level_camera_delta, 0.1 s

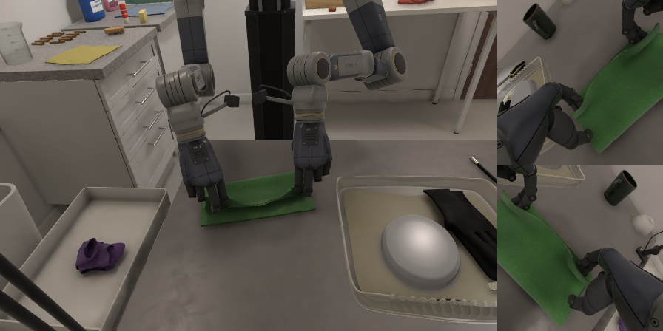R -113 471 528, -6 99 16, 38 17 -91, 43, tips 15 18 124, 24 75 125, 6 76 125, -10 41 64, -21 40 58. L 84 471 563, 1 98 17, 6 -17 98, 43, tips 15 -18 124, 24 -75 126, 6 -76 126, -10 -41 65, -21 -39 60. Base. Camera 1267, -5 60 80, 100 8 0

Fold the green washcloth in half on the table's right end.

R500498500498500499501t500499500i500502500m500501500r500500501l500500502 L500498499499500500502t500502500i500498500m500498500r500500501l500499499 B500500500
